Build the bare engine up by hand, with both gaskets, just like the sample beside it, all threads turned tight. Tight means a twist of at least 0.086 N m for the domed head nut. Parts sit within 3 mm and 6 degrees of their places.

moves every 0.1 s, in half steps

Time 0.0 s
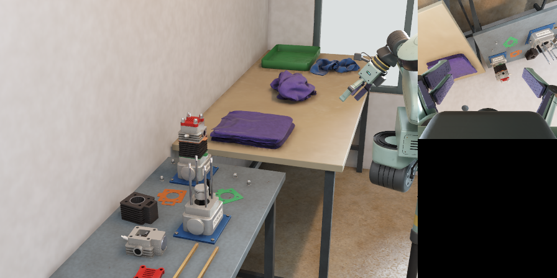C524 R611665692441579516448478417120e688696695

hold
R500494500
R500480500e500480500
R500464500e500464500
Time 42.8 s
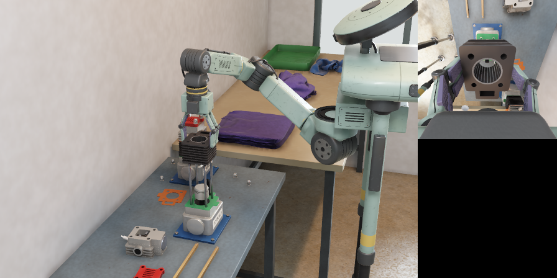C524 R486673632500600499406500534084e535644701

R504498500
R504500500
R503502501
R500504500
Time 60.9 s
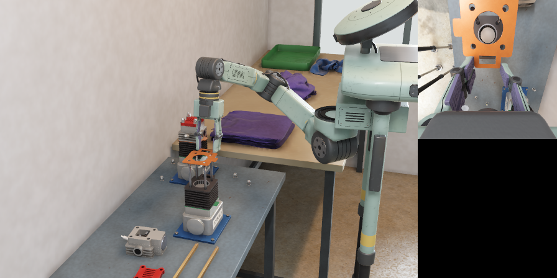C524 R492686648494598481405501532047e549663722

hold
R501502497
R501504497501500502500
R499508498
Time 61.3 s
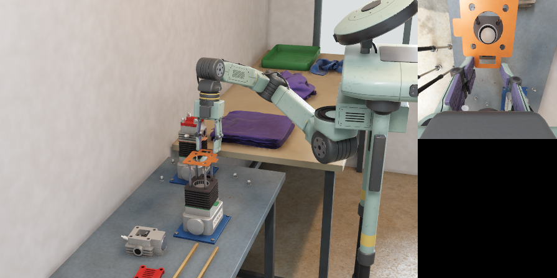C524 R492686648494598482405500532047e550663722

R500510500
R500512500
R501510502
hold
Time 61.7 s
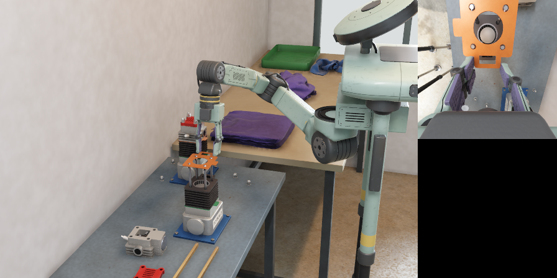C524 R492689648493598482405499532047e550664723

R500502500
hold
hold
R500502500
R500506500
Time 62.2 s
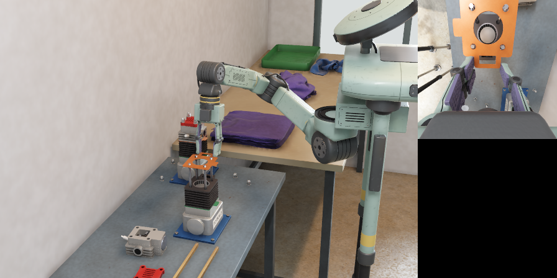C524 R492689648493598482405499532047e550664723

R500516500
R500528500
R500540500
R500546500e506522508
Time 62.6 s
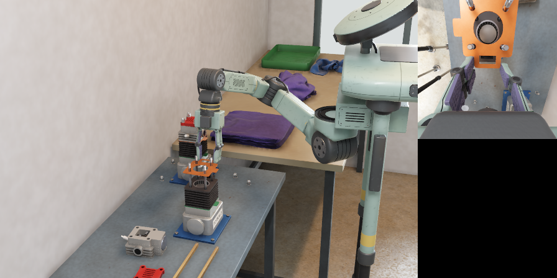C524 R492696648493598482405500532047e550668724

R500548500e506522508
R500548500e503526507
R500542500e505520507
R501534502
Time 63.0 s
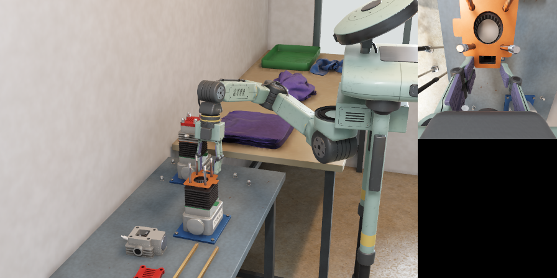C524 R492705648493598482405500532047e551672725

R500520500
R500512500
hold
hold
hold
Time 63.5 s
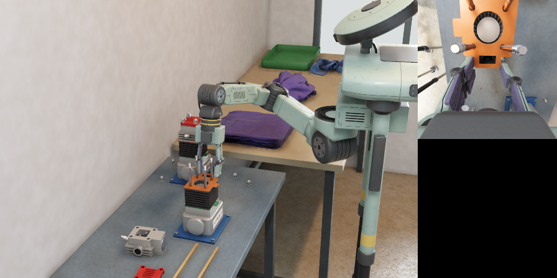C524 R492708648493598482405500532047e551674726

R500500500500500500512
hold
hold
hold
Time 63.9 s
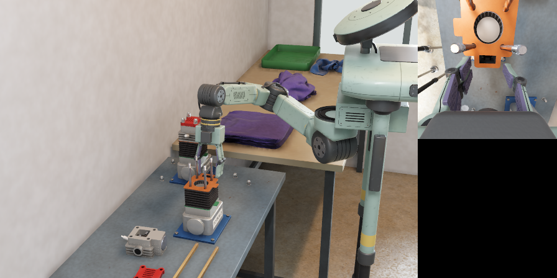C524 R492708648493598482405500532059e551674726

hold
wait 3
R502498504
R504494509
R504484514
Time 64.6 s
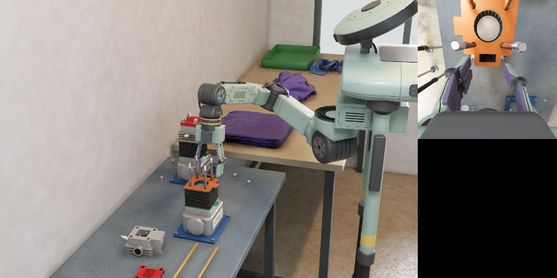C524 R492707649493598482405500532059e552674726

R504474515
R504458515501506502500
R502442514502514506500
R495426504504522509500e512442493
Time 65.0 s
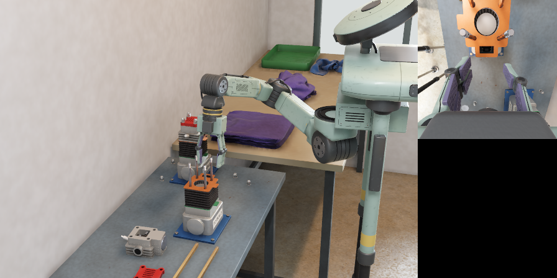C524 R493699652491598483407498537059e554670727

R486416493506530513531e506428484
R473418477505536517500e495424474
R461422465502540521500e488424466
R449444452500542520500e474436459
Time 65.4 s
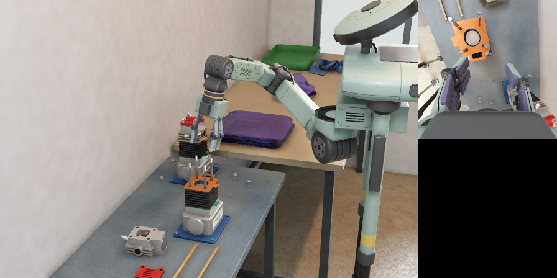C524 R488682648476597490420486558071e554655722

R438464442498542520500e447466453
R433498435494540516500e437490455
R430522432488540512500e428512455
R430542434485538506500e424530454
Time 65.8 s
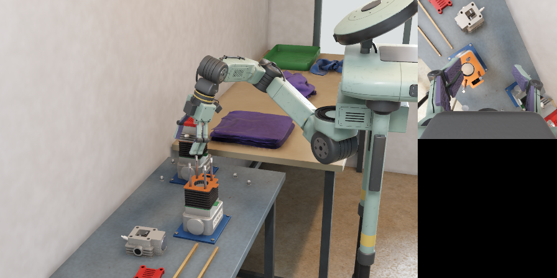C524 R474679635463593495443481580090e541650711

R436556436484538498500
R438568437483538490500
R442574440485538485500
R446580445490538481500
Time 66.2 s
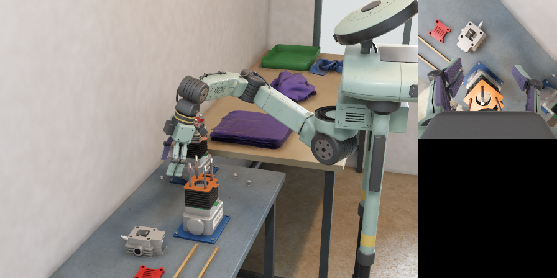C524 R461691622467594495467493594090e526656700

R449584448491540478500e438530431
R451588451492540477500e444532430
R454592452494540476500e447538427
R457594455496540476500e451544425
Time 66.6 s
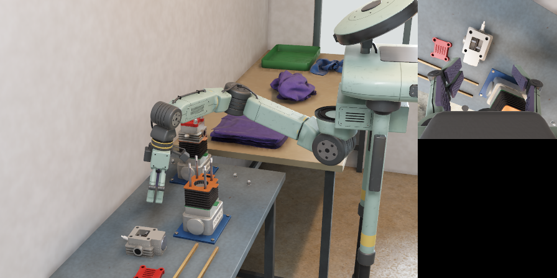C524 R450709611482598497496502600090e514662685

R460592458499538477500
R468584466500534480500
R475572472500530485500
R483552481500522489500
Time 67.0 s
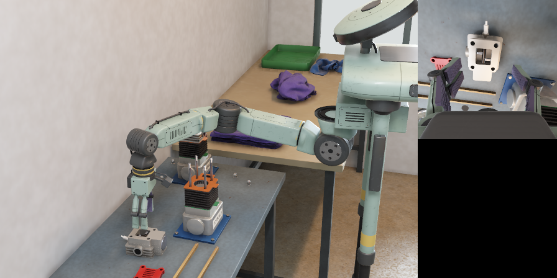C524 R443725604497600499521501598090e506672671

R489532489501512493500
R496516495
R499506498
hold
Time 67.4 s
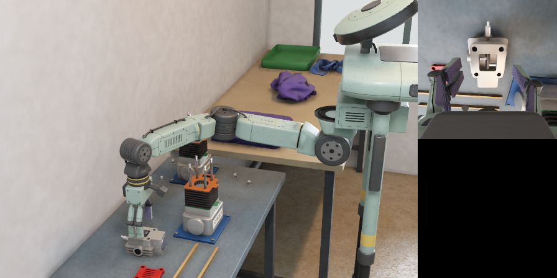C524 R442730602500600500527500596090e505674667

hold
R500508500
R500518500
R500530500e498510501
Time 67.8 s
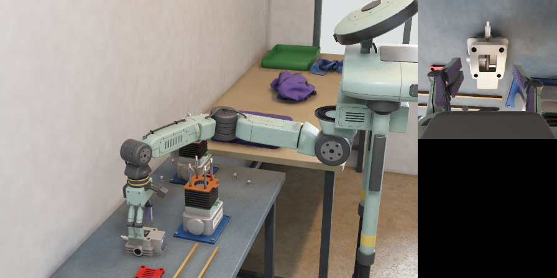C524 R442731602500600500526500596090e505675667

R500534500e498510501
R500530500
R500520500
hold
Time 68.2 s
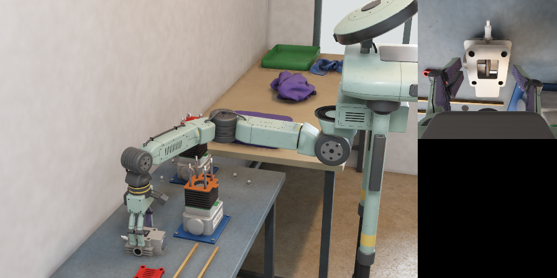C524 R442737602500600500526500596090e505677667

hold
R500500500500500500465
hold
hold
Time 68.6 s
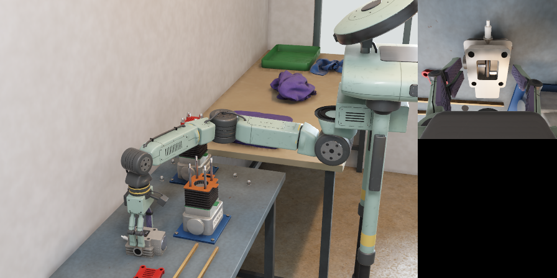C524 R442738602500600500526500596087e505678667

hold
hold
hold
hold
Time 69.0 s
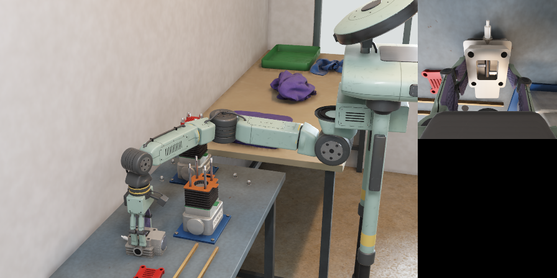C524 R442738602500600500527500596068e505678667

hold
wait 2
R500498500
R500492500
R501478502500496500500
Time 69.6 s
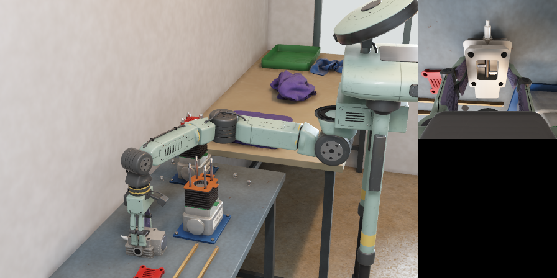C524 R442738602500600500526500596068e505678668

R503460503500490500500
R509436505500482500500
R514414507500472500500e508460508
R517402510500466500500e511454511
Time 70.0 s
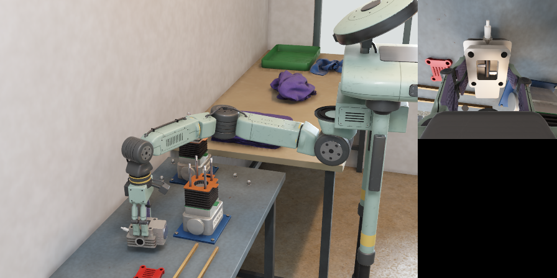C524 R443727604500600500513500599068e506673669

R519398514498460501500e511450511
R522398515500458500500e516452513
R524398516500456500500e515452511
R527400517500458500500e515456511
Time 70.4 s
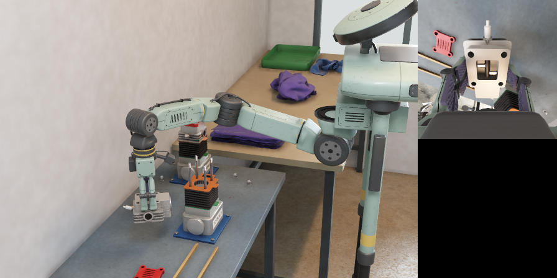C524 R448707606500600500483500599068e508663671

R528400520500458500500e518456512
R532400523500456500500e518458512
R536402524500456500500e521460513
R541410526500458500500e520464517
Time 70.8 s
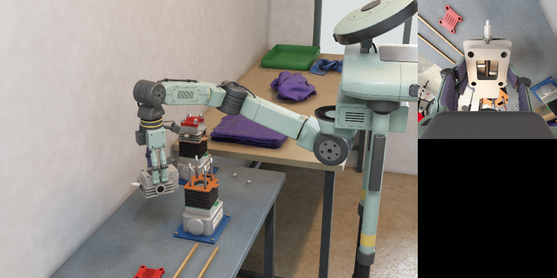C524 R454687611500600500453500588068e512655675

R546414530500458500500e525464524
R553424538500456500500e528470534
R562434543501456497500e531478543
R568454547501458497500e531490552
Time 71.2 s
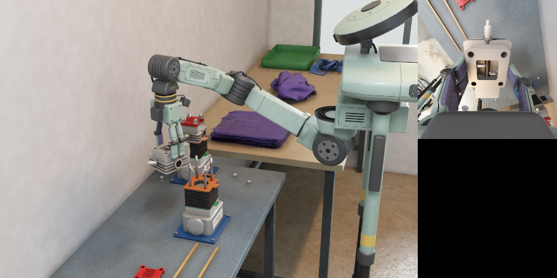C524 R465672619499600500428500569068e518649682

R573472549502458499500e533502562
R573496549500460500500e539508570
R568510547499462498500e549496568
R555520537501470497500e541502556
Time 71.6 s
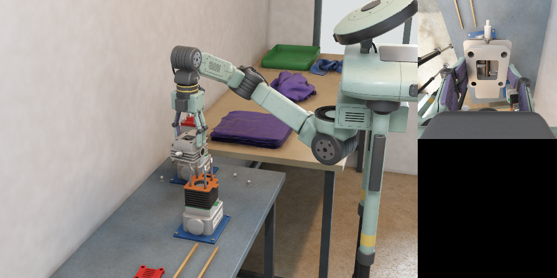C524 R480670628499600499410500545068e527649696

R540520527501478497500e525512539
R524516516501488497500e517506523
R512508508499494498500e514496513
R505500502500498500500e509492505
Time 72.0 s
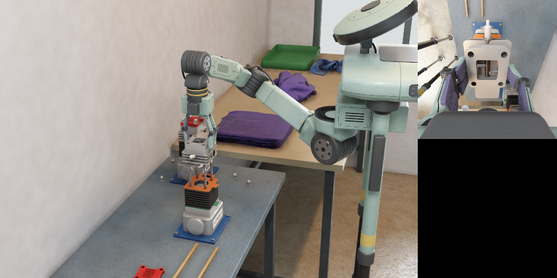C524 R486675632500600500406500534068e531650702

Re503496501
hold
hold
R500496500
R500500500502500499500
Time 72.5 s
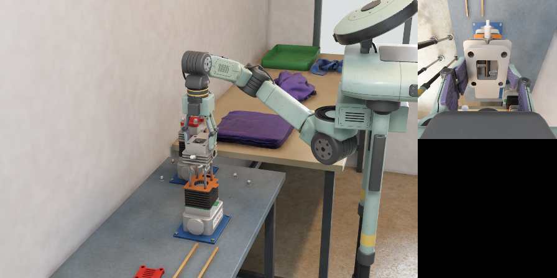C524 R486675632500600500406500534068e531650702

R500504500
R500506500
R502508499
R502506499
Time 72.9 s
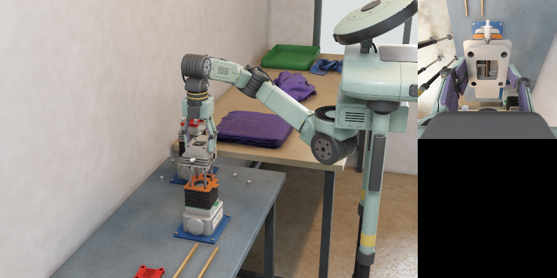C524 R486677632500600500406500534068e531651703

hold
R500496500
hold
hold
R503502501
